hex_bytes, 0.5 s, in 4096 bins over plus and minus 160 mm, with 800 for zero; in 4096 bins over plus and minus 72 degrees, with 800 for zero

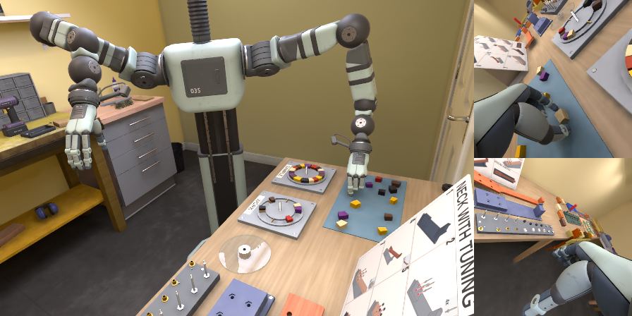R -355 253 602, 0 100 0, 1 0 -100, 81, tips 13 -10 103, 18 89 104, 3 90 105, -11 90 102. L 312 509 761, 0 100 -1, 40 1 92, 17, tips 13 -19 105, 13 -60 105, 5 -36 62, -8 -34 55. Base. Camera 526, -4 43 90, 100 9 0

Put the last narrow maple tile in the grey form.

800800800800800800000800800800800800800800800800800800800800800800800800800EA38027997FC801849801800800800800800800800800800
